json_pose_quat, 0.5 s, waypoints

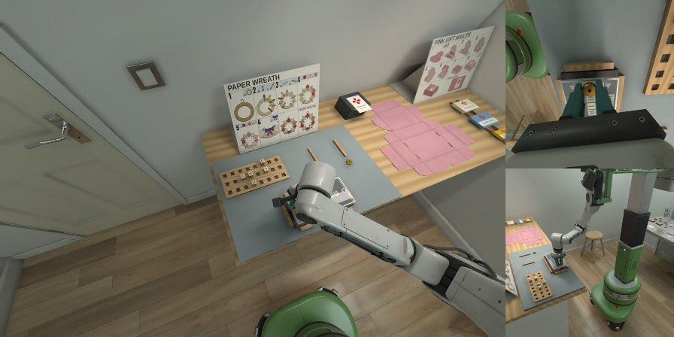R 611 -30 82, 0 0 -100, 99 12 0, 23. Base. Head -20 61. Camera 504 172 671, 46 -17 -87, -34 -94 0
{"arm": {"position": [0.611, -0.030, 0.082], "rotation": [0.001, -0.664, -0.748, 0.001], "gripper": 0.023}, "base": [0.000, 0.000, 0.000], "head": [-0.351, 1.063]}

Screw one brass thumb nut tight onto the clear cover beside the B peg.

{"arm": {"position": [0.610, -0.030, 0.080], "rotation": [0.001, -0.664, -0.747, 0.002], "gripper": 0.033}, "head": [-0.348, 1.063]}
